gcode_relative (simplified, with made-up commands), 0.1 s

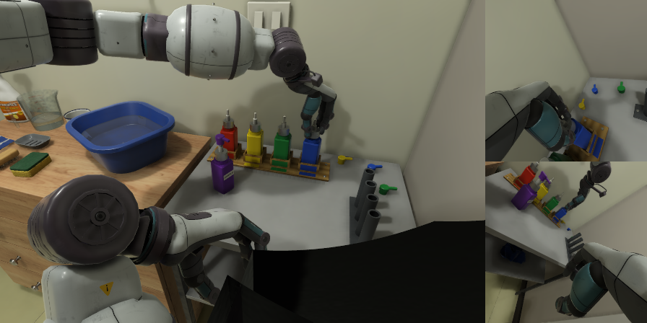R 378 -19 910, 0 -39 -92, 95 -29 12, 50, tips 22 23 154, 30 93 155, 6 93 154. L 874 -17 939, 0 0 -100, -89 46 0, 23, tips 23 -33 153, 30 -79 156, 6 -75 155. Base. Camera 163 -145 1306, 74 37 -57, 44 -90 -2

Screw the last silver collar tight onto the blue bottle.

T1 G91 G1 X0.0 Y0.0 Z0.0 A0.0 B0.0 C0.0 S49.9
T2 G91 G1 X-0.3 Y-0.1 Z-0.1 A-0.3 B-0.1 C-6.6 S8.2
